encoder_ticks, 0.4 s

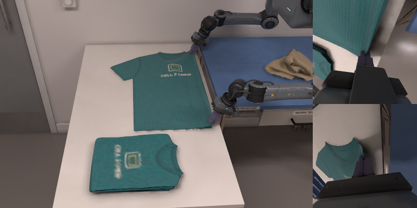R joints -16 15 13 107 -43 -61 -51, 411 -343 833, 42 0 -91, -91 1 -42, 5. L joints -17 16 -1 109 -27 -64 -53, 414 274 831, 42 0 -91, -91 0 -42, 5. Torso joints 527. Base. Camera 772 1340 1845, -7 -76 -64, -100 7 2
1865,2216,2192,3262,1563,1355,1469,5,1860,2236,2032,3292,1742,1323,1442,5,527,0,0,2048

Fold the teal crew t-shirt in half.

1865,2216,2194,3263,1561,1355,1470,18,1860,2235,2032,3292,1742,1322,1442,18,527,0,0,2048
